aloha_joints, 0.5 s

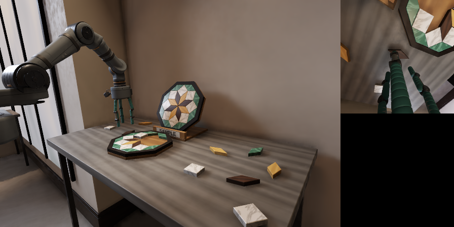R joints 15 -29 46 87 -14 54 19, 627 62 67, 1 0 -100, -33 -94 0, 71. Torso joints 768. Base. Camera 76 -834 317, 70 68 -21, 69 -72 -6
[0.262, -0.503, 0.810, 1.523, -0.246, 0.934, 0.332, 0.56, 0.768, 0.000, 0.000, 0.000]

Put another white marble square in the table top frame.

[0.059, -0.490, 0.899, 1.337, -0.287, 1.055, 0.437, 0.56, 0.768, 0.000, 0.000, 0.000]
